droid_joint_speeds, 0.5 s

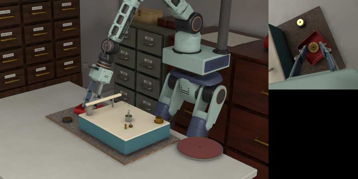R joints 0 44 -9 110 -113 -6 -63, 600 -74 43, 40 -5 -91, -14 -99 -1, 51. Torso joints 386. Base. Camera 1704 1394 828, -64 -68 -36, -73 68 2

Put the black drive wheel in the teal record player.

[-0.09, -0.04, -0.11, 0.01, -0.03, -0.07, 0.07, 0.63, 0.000, 0.000, 0.000, 0.000]
